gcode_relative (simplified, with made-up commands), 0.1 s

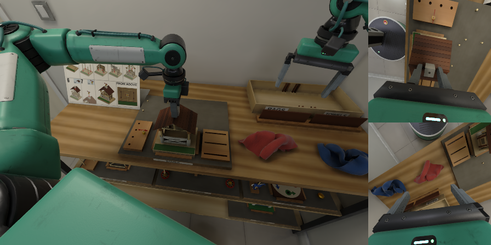R 624 -99 314, 1 0 -100, 0 100 0, 110. L 499 252 191, 0 1 -100, 95 31 0, 40. Camera 128 36 573, 62 30 -72, 44 -90 0

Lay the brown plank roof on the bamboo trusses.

T2 G91 G1 X0.0 Y0.0 Z0.0 A0.0 B0.0 C0.0 S42.6
